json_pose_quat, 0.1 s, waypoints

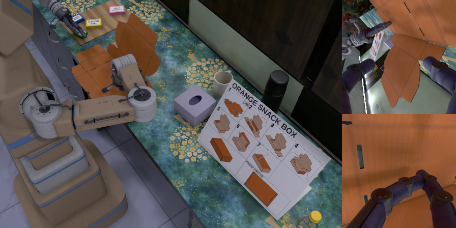R 380 -51 829, 12 47 -88, -7 88 46, 0, tips 0 25 137, 0 32 156. L 369 263 917, 16 -92 -35, 54 38 -75, 64, tips 0 41 146, 0 -40 147. Base. Camera -32 -1018 2006, 35 49 -80, 81 -58 0
{"right": {"position": [0.380, -0.051, 0.829], "rotation": [0.065, -0.019, 0.968, 0.241], "gripper": 0.000, "thumb": [0.000, 0.025, 0.137], "index": [0.000, 0.032, 0.156]}, "left": {"position": [0.369, 0.263, 0.917], "rotation": [0.225, 0.189, 0.801, -0.522], "gripper": 0.064, "thumb": [0.000, 0.041, 0.146], "index": [0.000, -0.040, 0.147]}, "base": [0.000, 0.000, 0.000]}

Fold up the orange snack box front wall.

{"right": {"position": [0.395, -0.013, 0.809], "rotation": [0.049, -0.014, 0.983, 0.176], "thumb": [0.000, 0.032, 0.132], "index": [0.000, 0.019, 0.156]}, "left": {"position": [0.296, 0.271, 0.886], "rotation": [0.108, 0.037, 0.830, -0.547], "gripper": 0.065}, "base": [0.000, -0.001, -0.001]}
